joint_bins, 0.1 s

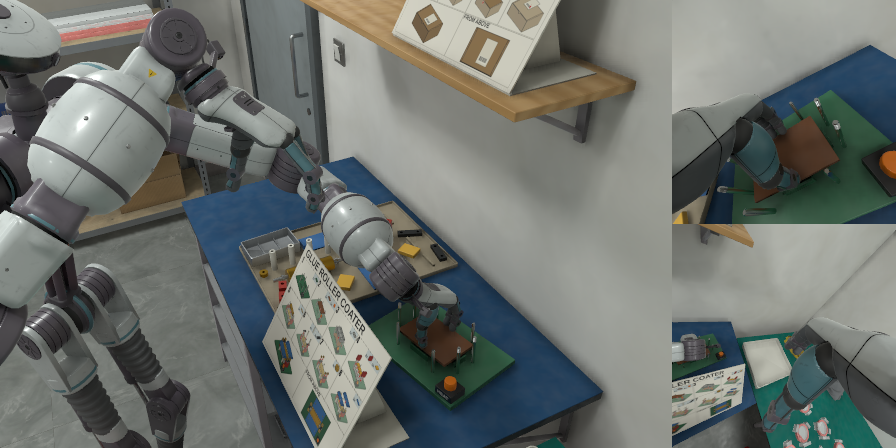R joints 105 38 -60 109 70 -106 61, 637 -106 645, 0 0 -100, 100 0 0, 119, tips 21 -14 152, 30 130 154, 6 130 155. L joints 69 31 -76 72 30 -88 103, 819 263 61, 1 0 -100, -52 -86 0, 74, tips 22 -11 154, 30 -104 155, 6 -108 155. Torso joints 560. Base. Camera 1058 -808 1118, -34 76 -56, 92 38 -6

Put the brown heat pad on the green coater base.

128 128 128 128 128 128 128 255 128 128 128 128 128 128 128 128 128 128 128 128 127 128 129 128 127 128 128 128 128 128 128 128 128 128 128 128 128 128
